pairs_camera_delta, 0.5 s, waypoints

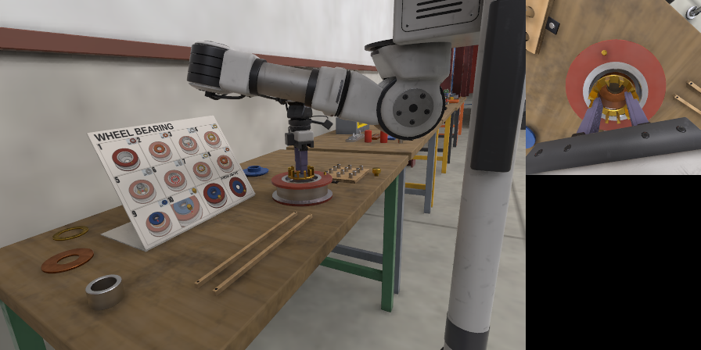R 120 -21 963, 6 96 27, 18 25 -95, 40. Base. Camera 324, -7 -96 -25

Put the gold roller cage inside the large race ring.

position x=+0 y=+13 z=+0 rotation rx=-0.6 ry=+0.2 rz=-0.4 grip=+2 | base forward=+0 left=+0 turn_left=+0.0
